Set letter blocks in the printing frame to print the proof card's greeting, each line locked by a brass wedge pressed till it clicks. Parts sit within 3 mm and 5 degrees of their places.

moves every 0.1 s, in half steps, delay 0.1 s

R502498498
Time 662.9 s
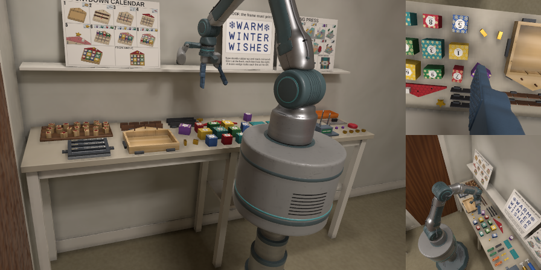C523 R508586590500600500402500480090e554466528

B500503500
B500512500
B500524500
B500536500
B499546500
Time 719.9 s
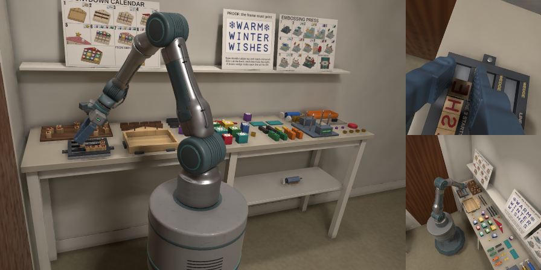C523 R384637529444580477461500592023e474521501

hold
hold
R501510498504500502500
R499522497506498502500
R502526496
R502518496
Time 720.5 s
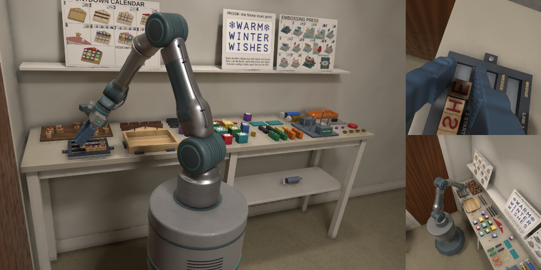C523 R384640529444580478461498592023e473521502

R503514499
R503512499
R503508499
R504504500
R504502500
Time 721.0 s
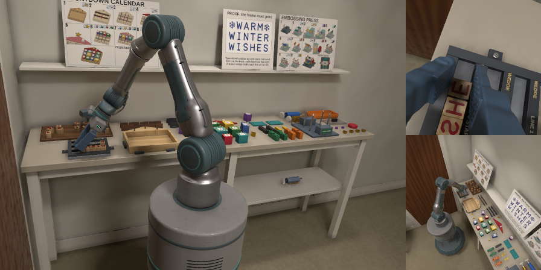C523 R384644529444580478460497592023e471523504

R504500500
hold
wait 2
R503498499500500500510
R502498501500500500504
R502494501
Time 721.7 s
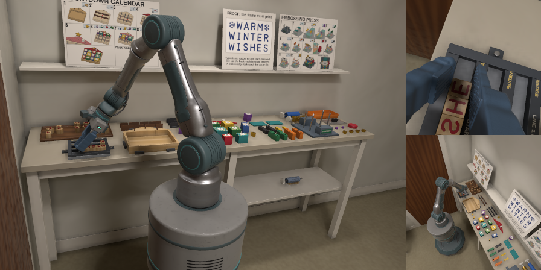C523 R384645529444580478460498592023e471523504

R502490501
R501478498
R501460498
R500454511516484503504
R495468535543454506500
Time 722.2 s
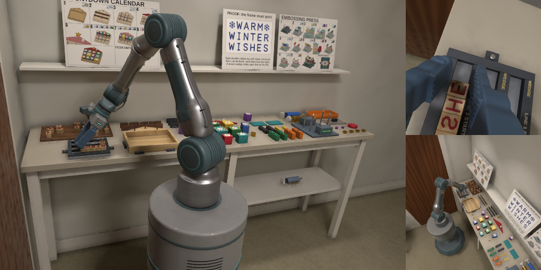C523 R384639529444580478460497591027e473521503

R491484552562432507500
R489490557568424504500
R490490555568422501500
R492492552567422499500
R493494552563422496500
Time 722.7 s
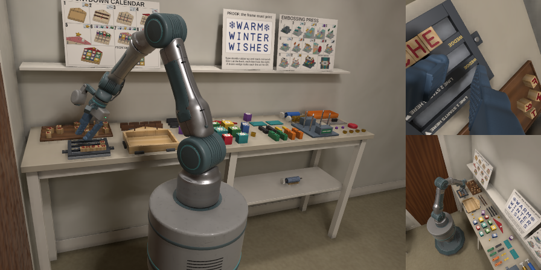C523 R381636543451587491418457537031e473521502

R496496552562420494500
R496498552561418491500
R497500552561418486500
R498500553559418482500
R502502555556418479500
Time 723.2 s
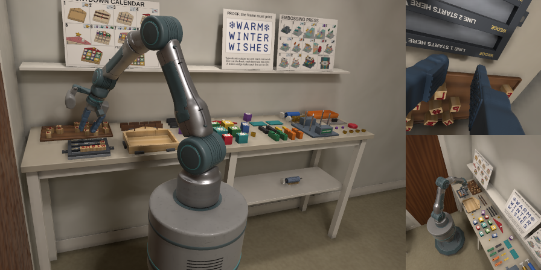C523 R380636557459591508420468449031e469524504

R503504556554418477500
R504504558553418475500
R505506559551418471500
R505504562549418468500
R506506563549418464500
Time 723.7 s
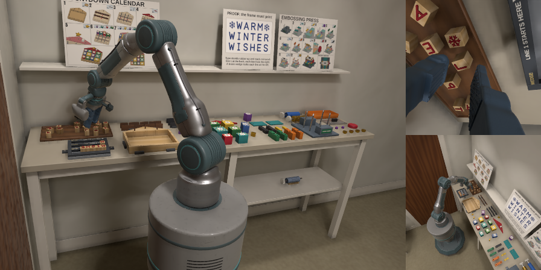C523 R380638572468592524478518404031e465527507

R505504564547418463500
R505504565545418459500
R506502568542418454500
R506502569540420450500
R504500570540420450500
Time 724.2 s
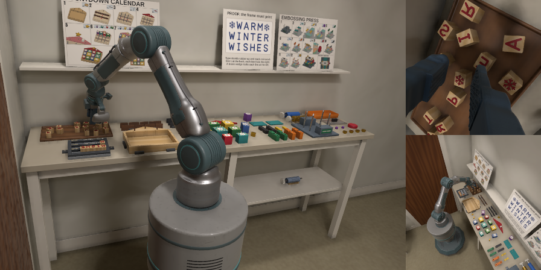C523 R380639590478589540558545432031e460532513

R502500569538422448500
R502500571537424444500
R500498567533430446500
R500498556526442451500
R502498540519458464500
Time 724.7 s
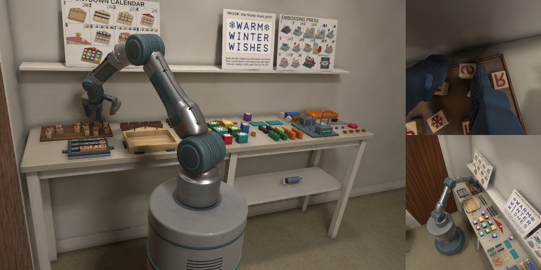C523 R380640608487582555599516500031e454540519

R501498524513472475500
R501496512507486486500
R501496504
R502496500502500500500
hold
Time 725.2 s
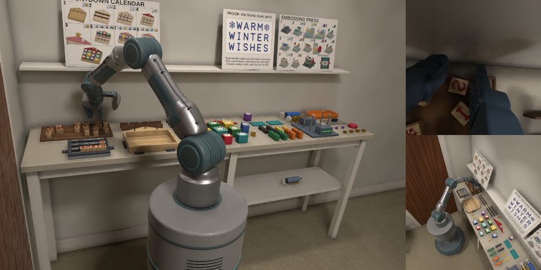C523 R380640613490580560598499518031e452543521

hold
hold
R503506496
R503516496
R503524496498500502500
R502524498
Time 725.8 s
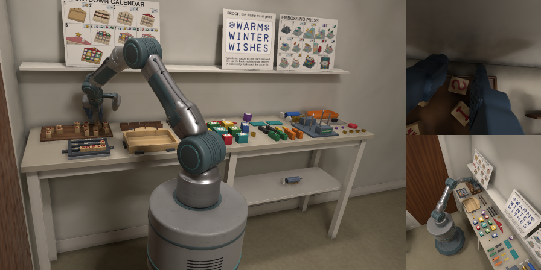C523 R380642612490579560598499518031e451544521

R502518498
R502512498
hold
R502500498502500500488
hold
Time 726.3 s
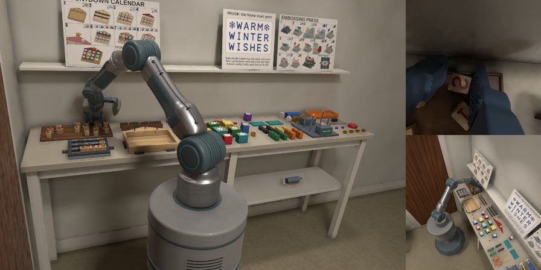C523 R380647612489580559598500518031e450545523

R500498498500500500500
hold
R502494498
R504488499
R502478498
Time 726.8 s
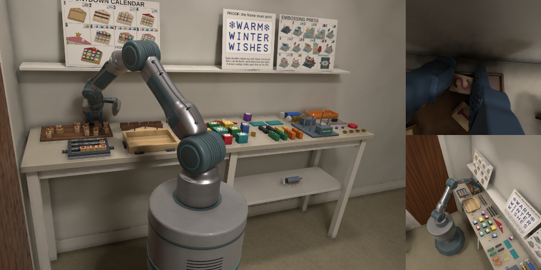C523 R380647612489580559598500518023e450546522

R502462498
R501450494499506504500
R503458470487530526500
R505478442476558549500
R504488426470574559500
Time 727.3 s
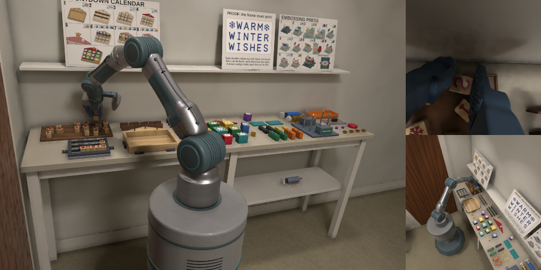C523 R380639610488581558599508509023e453541520

R502492423465576558500
R500492425463578556500
R499490427462580554500
R496490426459582551500
R496490427457582548500
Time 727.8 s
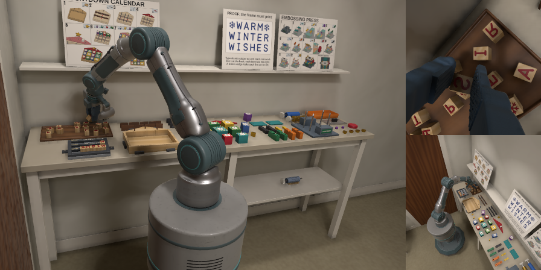C523 R380637591479587544565546440023e459533513

R495488427456582545500
R495488429456582543500
R497488432454582539500
R496488435452584535500
R494488436450584533500
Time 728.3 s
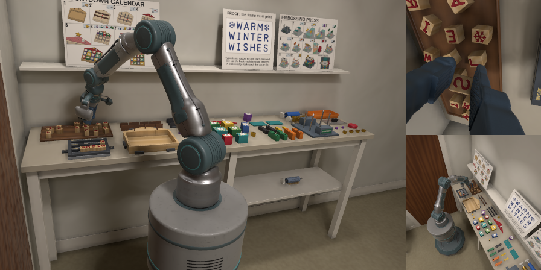C523 R378635573470591528487525404023e464527507

R497490437448584530500
R499492438447584528500
R500492440445584523500
R500494441442582520500
R502496443440582517500
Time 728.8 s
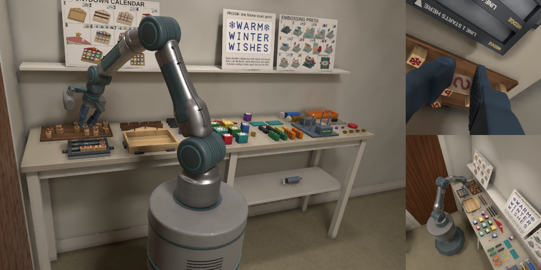C523 R377633557461591511423474442023e468524503

R502500445441582513500
R504500444439582509500
R508502442438580506500
R509506443436580506500
R509508442435578501500
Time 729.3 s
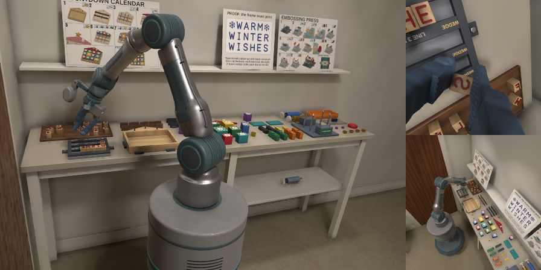C523 R378633543453588494415456528023e471522501

R509510444435574499500
R509510450441564496500
R510508457451552496500
R507504469464534496500
R504502482479520496500
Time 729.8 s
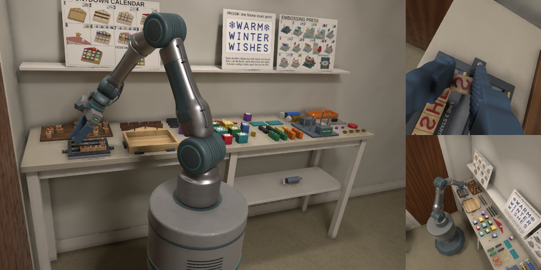C523 R379636530445581480453490588023e472521501

R504502491
R504500495498502499500
hold
hold
R499508497503500503500
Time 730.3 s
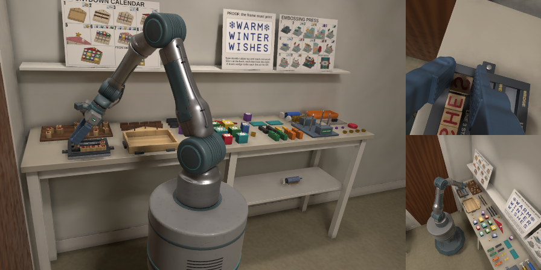C523 R380637527445580477461500592023e472521501

R499520497502502505500
R501524498503502503500
R503518499
R503514497
R503512499
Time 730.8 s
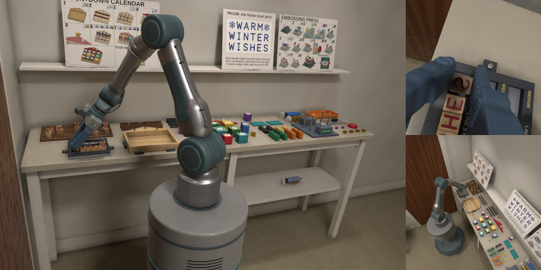C523 R380642527443579479462497592023e470522502

R503508499
R503506499
R503502499
hold
R504498500
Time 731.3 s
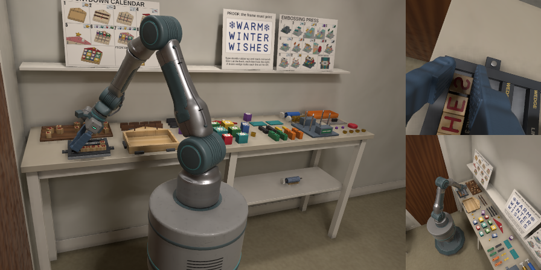C523 R380645527443579479462497592023e469523503

hold
hold
hold
R501496498500500500510
R500496500500500500504
R502494501
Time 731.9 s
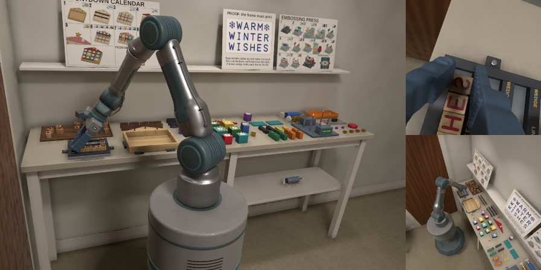C523 R380645527443579479462497592023e469523503

R502492501
R503478499501500503500
R503460499
R502454512515484500504
R499468534543456496500
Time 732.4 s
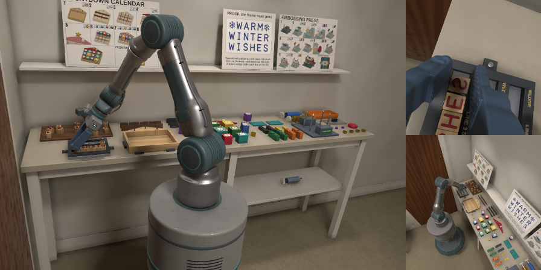C523 R380641528442579479462497592027e471522502

R497484550563436496500
R498490555567426492500
R499490554567424488500
R498492554563422486500
R501496553560420482500
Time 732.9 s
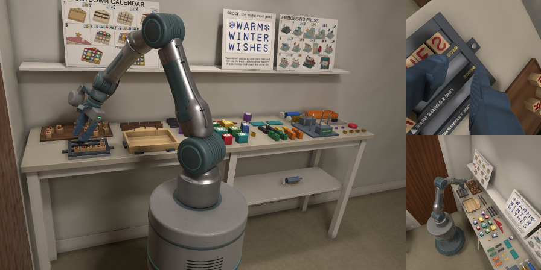C523 R379636539455589493421464549031e471522501

R501498552556418477500
R504498550553418474500
R506500552550418472500
R508502554548418467500
R507504555545418464500
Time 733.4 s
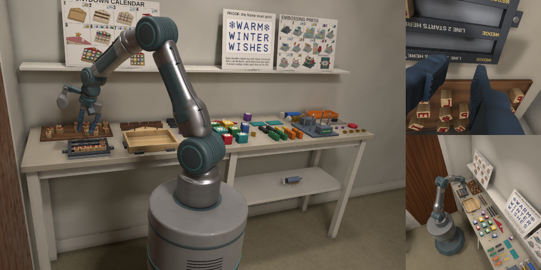C523 R379636553472595512409478464031e466525502

R509506555540416460500
R512504556538416456500
R513504558535418451500
R514506559531420449500
R514506561526420445500
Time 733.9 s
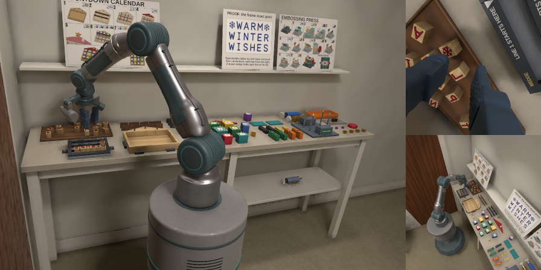C523 R381638568491594533461527412031e458530505

R515504562525422442500
R515502563521424439500
R514502564518424435500
R514500565516426432500
R513500565512430430500
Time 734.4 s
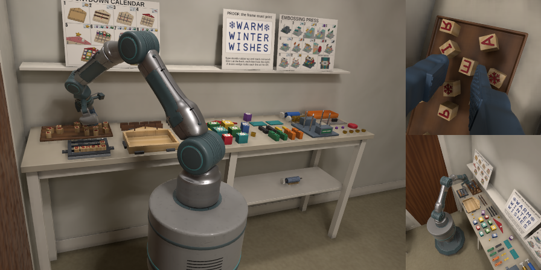C523 R384639585509585551546542422031e450538509

R511500562509438432500
R510500554505448440500
R508498539504462453500
R506496524503476472500
R504496512502488486500
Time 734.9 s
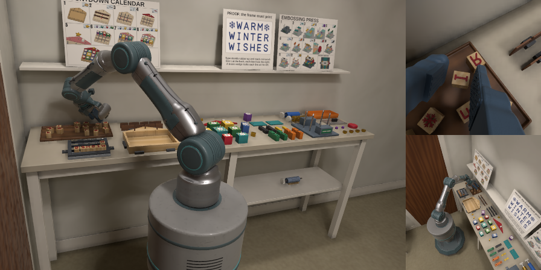C523 R386640600523573565592506461031e443547514

R503496503502496495500
hold
R501498497
R502498499500500500500
hold
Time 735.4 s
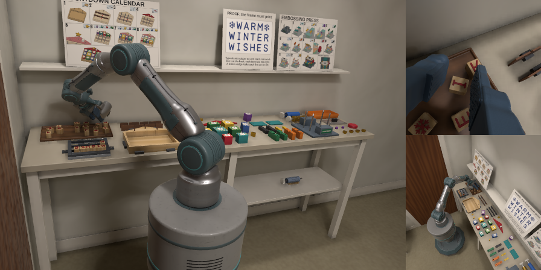C523 R386639602524570567594500466031e442548515

hold
R504506499
R504514499
R504522499
R503522497
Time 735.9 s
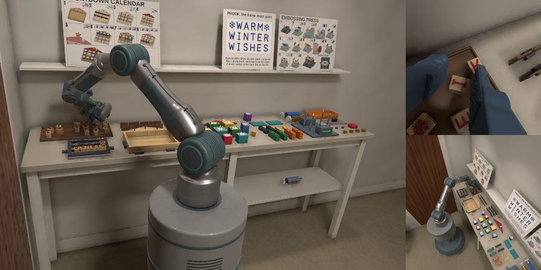C523 R386641602524570567594500466031e441549515

R503518497
R501512497
R502506499
R502502499498500501488
hold
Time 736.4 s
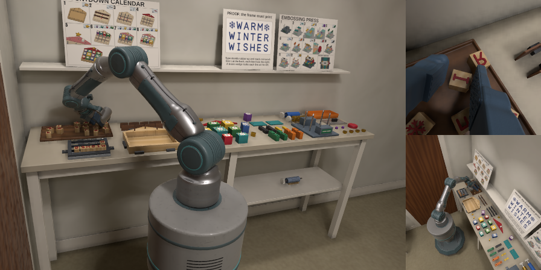C523 R386646602524570567594500466031e440551516

hold
hold
hold
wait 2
R504488499
R503476497
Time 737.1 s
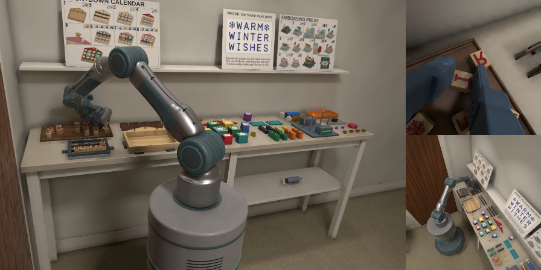C523 R386646602524571566594500466023e440551516

R501460497
R503452490501502502500
R515458452497518503500
R526472407493536505500
R530482381493546505500
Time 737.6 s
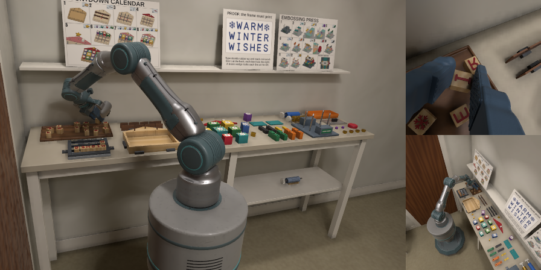C523 R388638598526572565593501462023e443546513

R531486378492548502500
R533490377494550499500
R533494378496550498500
R531498376499550496500
R532500379501550496500
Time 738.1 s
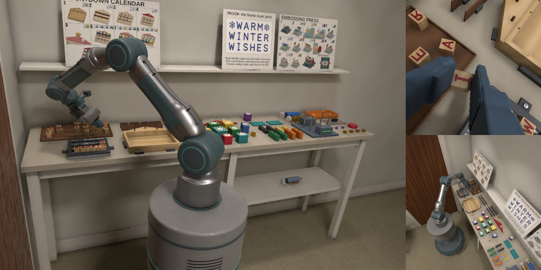C523 R395635568547575546570501428023e441543504

R527502393502544494500
R523502412503536492500
R518502439501526494500
R512502463502516496500
R507500484
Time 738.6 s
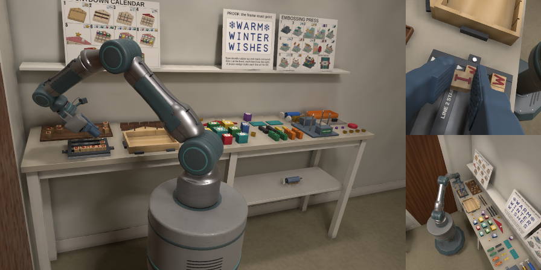C523 R401636543563572529542500409023e438543498

R503500493
hold
hold
R501510498498502499500
R501522498496504500500
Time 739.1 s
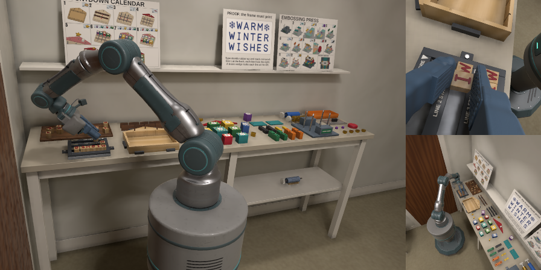C523 R401637541565571527539500408023e438544497

R501524498
R501518498
R503514499
R503512499
R503508499
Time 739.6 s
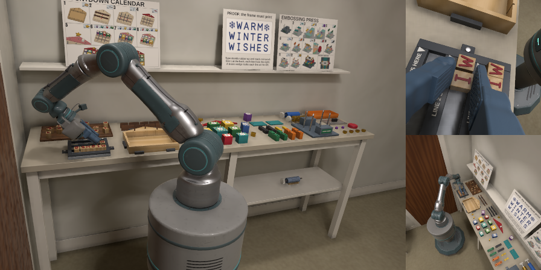C523 R401642541565572525537498407023e436547499

R503506499
R504502500
R504500500
hold
hold
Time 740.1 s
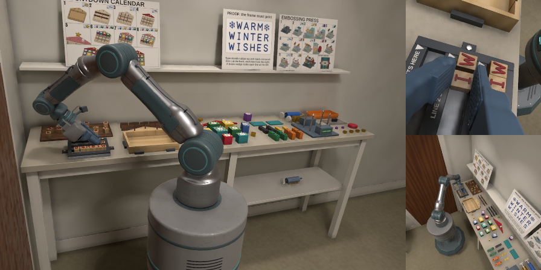C523 R402644541565572525537498407023e435547499

R503498499500500500510
R503498499500500500504
R503494497
R503488497
R503476497
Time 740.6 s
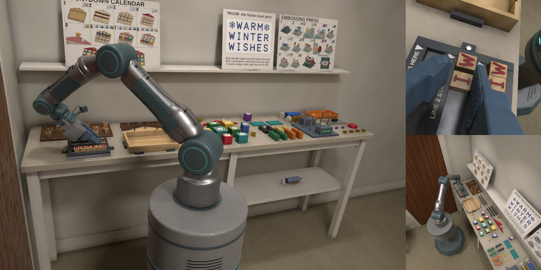C523 R402644541565572525537498407027e435547499

R501460498
R483458519506506516500
R453474556517516544500
R430490585521524565500
R419498594522528574500
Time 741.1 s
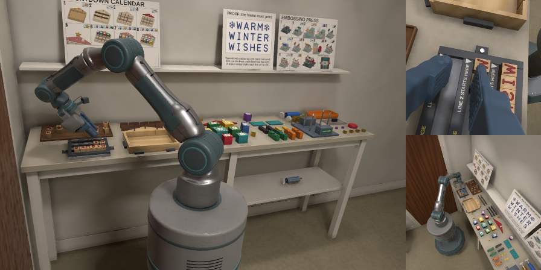C523 R395637549552581526529512405027e440543500

R417500593519532576500
R416500593515532576500
R415500593509532576500
R415502593506532578500
R418504594501532578500
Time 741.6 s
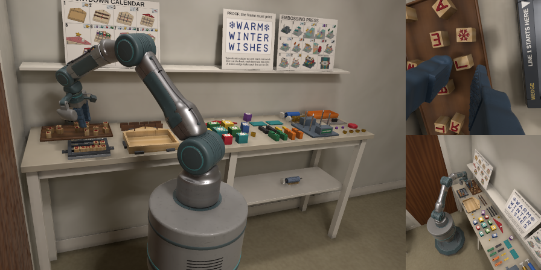C523 R373638573501596529486529405027e448539509

R419506591495532578500
R426504586494530571500
R439502572494524561500
R458500551495516545500
R477500531498508528500
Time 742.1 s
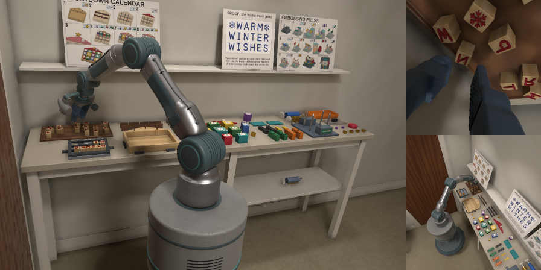C523 R355639594455584531451506413027e451543520

R489500513499504514500
hold
hold
hold
R502506499501500502500
